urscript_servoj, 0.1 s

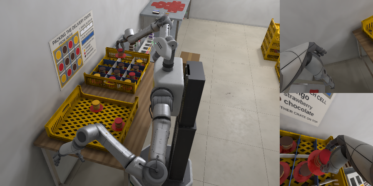R joints 68 112 -103 103 61 -32 71, 479 -746 965, 1 1 -100, 77 -64 0, 51, tips 13 16 134, 26 83 135, 7 83 135, -11 47 60. L joints -5 79 15 127 62 -77 43, 506 521 1031, 0 0 -100, -99 -17 0, 104, tips 9 10 133, 25 -112 135, 6 -113 135, -11 -113 131. Torso joints 706. Base. Camera 106 1168 2032, 7 -77 -63, -99 -11 2
servoj([1.1923, 1.9616, -1.7894, 1.8037, 1.0568, -0.5546, 1.2437]) # right
rq_move(131) # right
set_thumb([0.013, 0.016, 0.134]) # right
set_index([0.026, 0.083, 0.135]) # right
set_middle([0.007, 0.083, 0.135]) # right
set_ring([-0.011, 0.047, 0.060]) # right
servoj([-0.0908, 1.3860, 0.2609, 2.2235, 1.0869, -1.3405, 0.7571]) # left
rq_move(0) # left
set_thumb([0.009, 0.010, 0.133]) # left
set_index([0.025, -0.112, 0.135]) # left
set_middle([0.006, -0.113, 0.135]) # left
set_ring([-0.011, -0.113, 0.131]) # left
set_torso([0.706])
set_base([0.000, 0.000, 0.0000])

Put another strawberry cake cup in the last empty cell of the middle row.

servoj([1.1444, 1.9350, -1.8076, 1.6738, 1.1337, -0.4885, 1.1879]) # right
rq_move(168) # right
set_thumb([0.013, 0.029, 0.133]) # right
set_index([0.025, 0.076, 0.134]) # right
set_middle([0.007, 0.076, 0.133]) # right
servoj([-0.0894, 1.3867, 0.2588, 2.2231, 1.0865, -1.3406, 0.7576]) # left
set_base([0.000, 0.000, 0.0005])
